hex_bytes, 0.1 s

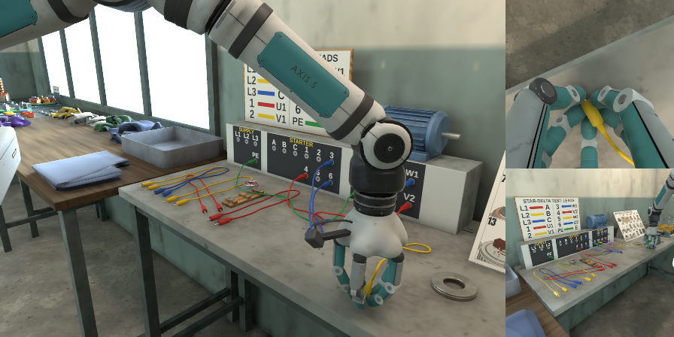R 177 377 507, 0 100 0, 57 0 82, 23, tips 0 -21 146, 13 -4 147, 12 15 146, -11 14 147, -12 -4 147. Camera 403, 0 31 95, 100 1 0

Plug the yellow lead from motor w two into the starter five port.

80181A7FB800800800F4D800800800800800800800800800800800800800800800
